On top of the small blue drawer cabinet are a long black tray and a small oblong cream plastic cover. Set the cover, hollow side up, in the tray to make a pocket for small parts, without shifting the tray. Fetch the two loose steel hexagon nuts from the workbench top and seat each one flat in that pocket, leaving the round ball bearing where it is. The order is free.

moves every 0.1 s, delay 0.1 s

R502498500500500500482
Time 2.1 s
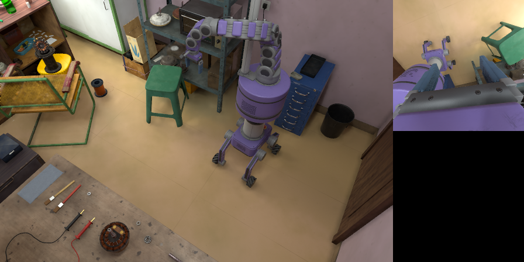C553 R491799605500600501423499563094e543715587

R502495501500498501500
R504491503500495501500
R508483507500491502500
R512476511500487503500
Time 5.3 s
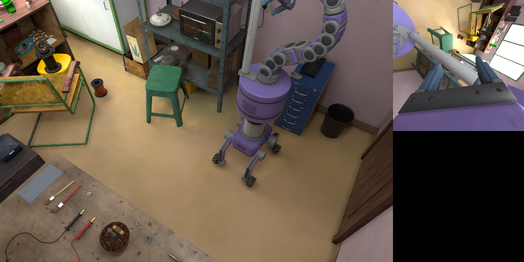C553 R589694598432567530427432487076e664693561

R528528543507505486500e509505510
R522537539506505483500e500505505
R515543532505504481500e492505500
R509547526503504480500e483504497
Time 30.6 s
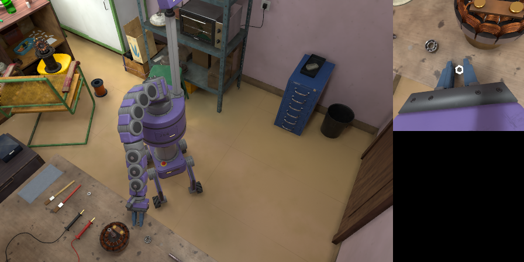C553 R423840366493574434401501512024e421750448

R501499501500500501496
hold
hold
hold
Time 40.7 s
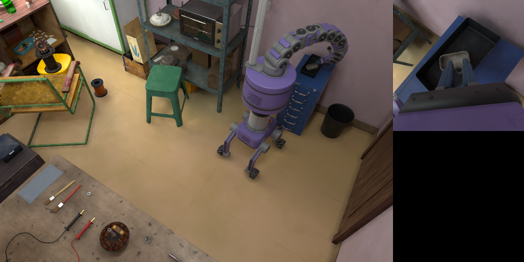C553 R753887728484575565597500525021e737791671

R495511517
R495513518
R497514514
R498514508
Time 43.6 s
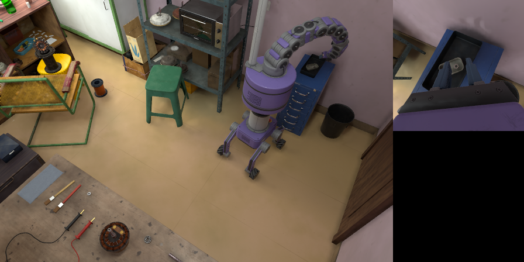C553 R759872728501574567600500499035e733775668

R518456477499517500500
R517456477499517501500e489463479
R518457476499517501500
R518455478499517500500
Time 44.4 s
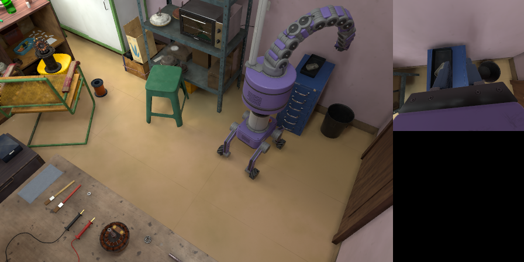C553 R774836707533574558587500450035e723742651

R515460477499516501500
R514464480499515500500
R510473485499511500500
R506483490500507500500
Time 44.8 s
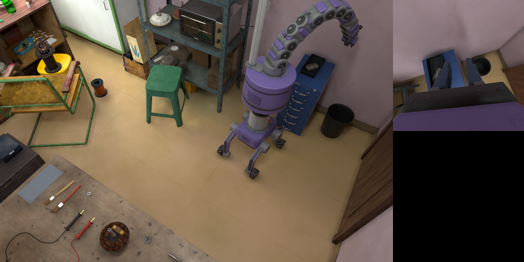C553 R781819697546575548572500431035e716728652

R503491495
R500495498500501500500
hold
hold
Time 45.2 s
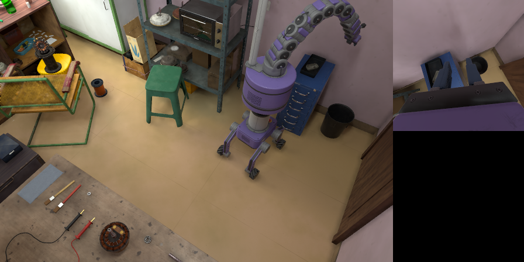C553 R783815695549575545568501426035e714725653

hold
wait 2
R499497501
hold
hold
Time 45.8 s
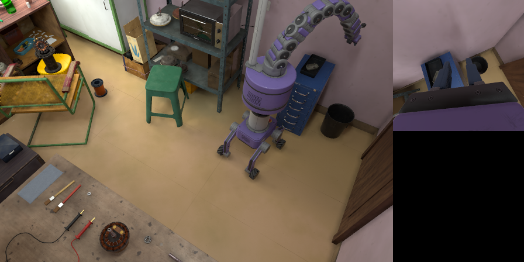C553 R783814695548575545567500426035e714725653

hold
B499500499
B497498496
B494496491
B490494486
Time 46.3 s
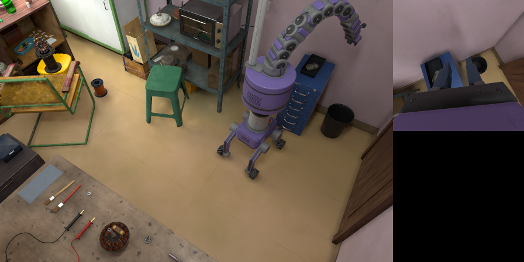C553 R784814693549575544567500426035e713725653

B486492481
B483491476
B480489471
R499499499 B476487467
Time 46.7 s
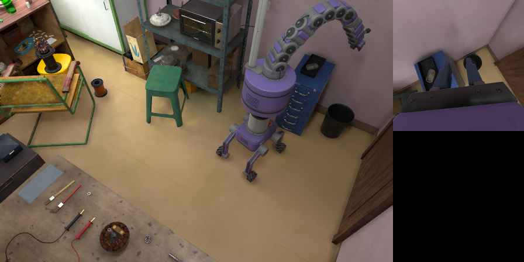C553 R786814675552575541562500422035e713725641

B473486463
B470485458
B466483453
B463481449
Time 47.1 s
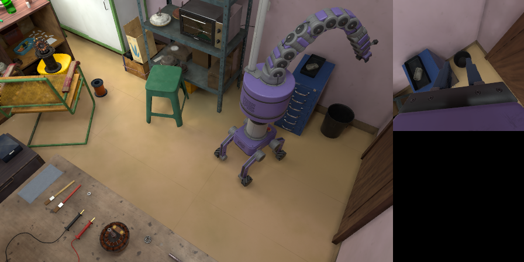C553 R787815642556575535552500415035e711725618

B461480446
B458479442
B455477438
B453476435
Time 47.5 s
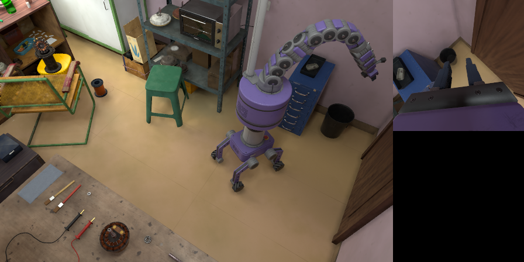C553 R784815601560575526539500408035e704725585

B450475432
B448475429
B446474426
B444473424
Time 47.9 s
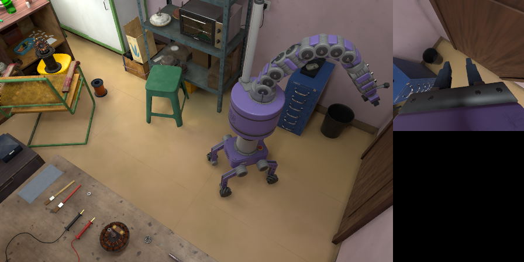C553 R765815538565575512517501401035e687725546

B442472422
B441472419
B440472418
B439471417
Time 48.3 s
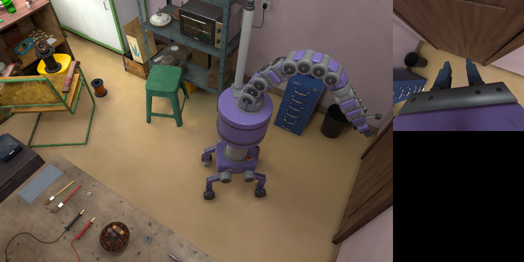C553 R731815480566575496493501400035e657725507

B438471415
B437470414
B437470414
B437470414
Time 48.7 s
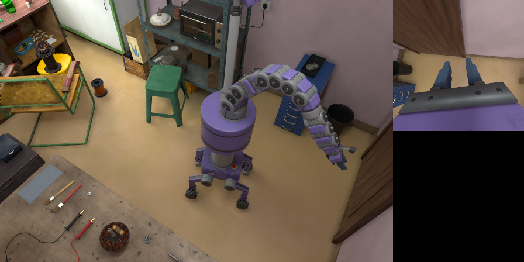C553 R681815429563575479467501405035e617725474

B436470414
B436470414
B437471414
B438471415
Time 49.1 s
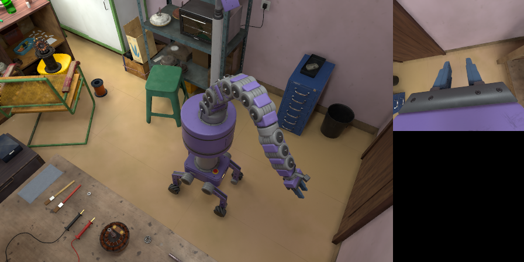C553 R617815391555575463444501417035e567725452

B439471416
B440471418
B441472419
B442472421
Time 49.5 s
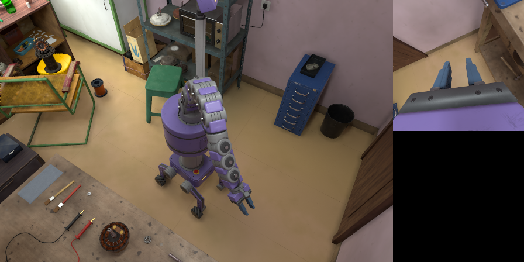C553 R549815372544575451425501434035e516725443

B444473423
B446474426
B448475429
B450475431
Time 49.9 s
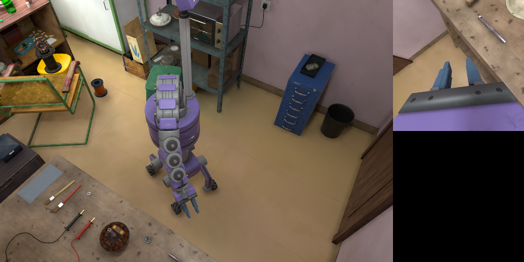C553 R484815370531575442412501453035e468725447

B452476434
B454478438
B457479441
B460480445
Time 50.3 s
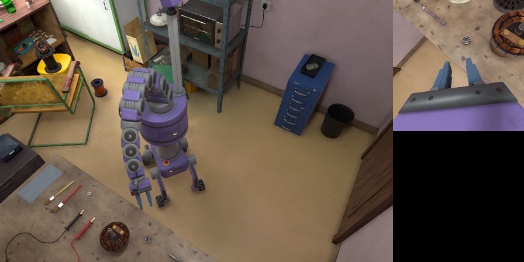C553 R430815380519575437404501471035e428725460

B463481449
B466482453
B469484457
B472486461
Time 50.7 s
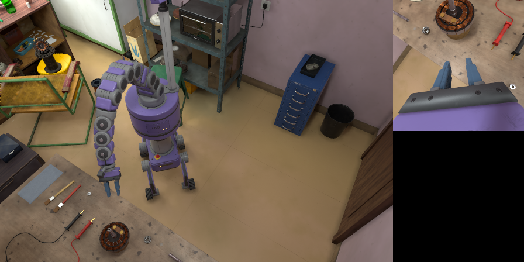C553 R390815395510575435401501486035e399725475

B476487466
B479489471
B482490475
B486492480
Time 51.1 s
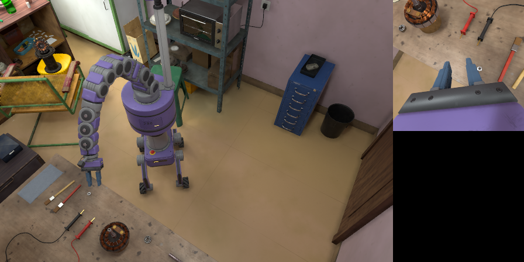C553 R366815408503575434400501496035e381725487

B490494485
B493496490
B496498495
hold
